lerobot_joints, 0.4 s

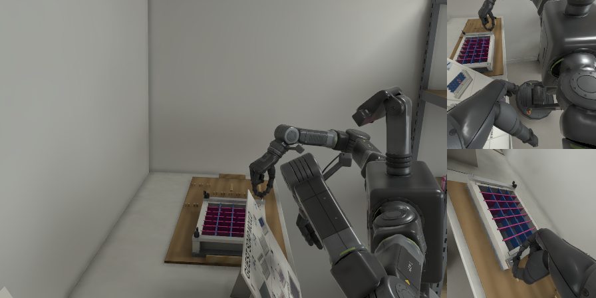R joints 116 77 -97 115 103 -62 -7, 445 -283 106, 1 -1 -100, 71 71 0, 20, tips 15 22 124, 16 71 125, 6 44 66, -10 42 59, -22 41 53. L joints 77 84 -31 131 147 -102 11, 177 262 201, -58 5 -82, -35 89 30, 96, tips 15 12 123, 21 -106 124, 4 -106 125, -13 -107 122, -28 -104 102. Torso joints 210. Base. Camera 201 1240 659, 24 -94 -25, -97 -26 4
{"right_j1.pos": 116.3, "right_j2.pos": 76.7, "right_j3.pos": -97.0, "right_j4.pos": 115.2, "right_j5.pos": 102.5, "right_j6.pos": -61.9, "right_j7.pos": -6.9, "right_grip.pos": 21, "right_thumb_x.pos": 14.8, "right_thumb_y.pos": 21.6, "right_thumb_z.pos": 124.2, "right_index_x.pos": 15.5, "right_index_y.pos": 70.6, "right_index_z.pos": 125.5, "right_middle_x.pos": 6.4, "right_middle_y.pos": 43.7, "right_middle_z.pos": 66.0, "right_ring_x.pos": -9.7, "right_ring_y.pos": 41.5, "right_ring_z.pos": 59.1, "right_little_x.pos": -21.9, "right_little_y.pos": 40.6, "right_little_z.pos": 53.3, "left_j1.pos": 76.9, "left_j2.pos": 83.5, "left_j3.pos": -30.9, "left_j4.pos": 130.7, "left_j5.pos": 146.9, "left_j6.pos": -101.7, "left_j7.pos": 10.5, "left_grip.pos": 100, "left_thumb_x.pos": 15.1, "left_thumb_y.pos": 12.0, "left_thumb_z.pos": 123.1, "left_index_x.pos": 21.1, "left_index_y.pos": -105.7, "left_index_z.pos": 124.2, "left_middle_x.pos": 4.0, "left_middle_y.pos": -106.2, "left_middle_z.pos": 125.3, "left_ring_x.pos": -12.5, "left_ring_y.pos": -106.9, "left_ring_z.pos": 121.5, "left_little_x.pos": -28.1, "left_little_y.pos": -104.4, "left_little_z.pos": 102.2, "t1.pos": 210.5, "forward.pos": 0.0, "left.pos": 0.0, "turn_left.pos": 0.0}

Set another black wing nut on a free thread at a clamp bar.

{"right_j1.pos": 115.4, "right_j2.pos": 76.9, "right_j3.pos": -97.2, "right_j4.pos": 115.6, "right_j5.pos": 101.9, "right_j6.pos": -61.0, "right_j7.pos": -7.0, "right_grip.pos": 6, "right_thumb_x.pos": 15.7, "right_thumb_y.pos": 29.2, "right_thumb_z.pos": 123.2, "right_index_x.pos": 16.1, "right_index_y.pos": 64.6, "right_index_z.pos": 124.5, "right_middle_x.pos": 6.4, "right_middle_y.pos": 43.7, "right_middle_z.pos": 66.1, "right_ring_x.pos": -9.8, "right_ring_y.pos": 41.5, "right_ring_z.pos": 59.3, "right_little_x.pos": -21.6, "right_little_y.pos": 40.6, "right_little_z.pos": 53.3, "left_j1.pos": 76.9, "left_j2.pos": 83.5, "left_j3.pos": -30.9, "left_j4.pos": 130.7, "left_j5.pos": 146.9, "left_j6.pos": -101.7, "left_j7.pos": 10.6, "left_grip.pos": 100, "left_thumb_x.pos": 15.1, "left_thumb_y.pos": 12.0, "left_thumb_z.pos": 123.1, "left_index_x.pos": 21.1, "left_index_y.pos": -105.7, "left_index_z.pos": 124.2, "left_middle_x.pos": 4.0, "left_middle_y.pos": -106.2, "left_middle_z.pos": 125.3, "left_ring_x.pos": -12.5, "left_ring_y.pos": -106.9, "left_ring_z.pos": 121.5, "left_little_x.pos": -28.1, "left_little_y.pos": -104.4, "left_little_z.pos": 102.2, "t1.pos": 210.4, "forward.pos": 0.0, "left.pos": -0.1, "turn_left.pos": 0.0}
